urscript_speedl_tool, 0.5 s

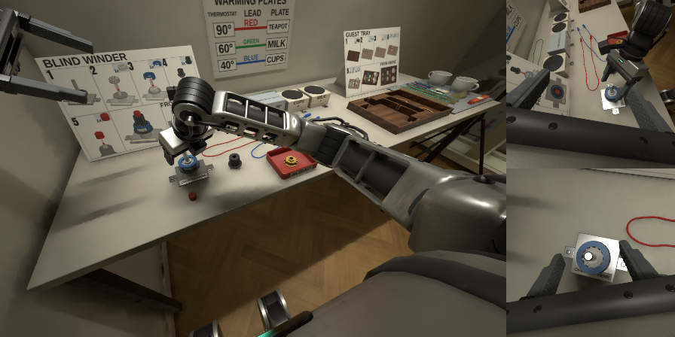R -186 299 354, -42 83 36, 66 0 75, 78. L -305 91 334, 78 48 41, 21 42 -88, 110. Camera 1234, 0 71 70, 100 0 0

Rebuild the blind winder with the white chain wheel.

speedl(in_tool([-0.017, 0.090, -0.103, -0.11, 0.02, 0.14]), a=5) # right
rq_move(121) # right
speedl(in_tool([0.000, 0.000, 0.000, 0.00, 0.00, 0.00]), a=5) # left
rq_move(0) # left
